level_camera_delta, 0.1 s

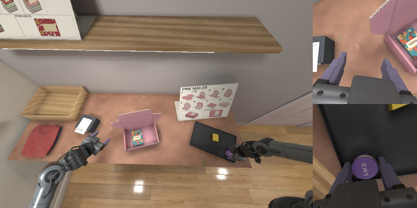R 525 859 78, 0 100 0, 38 0 93, 58. L -336 702 159, 9 77 63, 86 26 -44, 76. Base. Camera 877, 0 87 49, 100 0 0

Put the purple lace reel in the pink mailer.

R500500500500500500497 B500500500
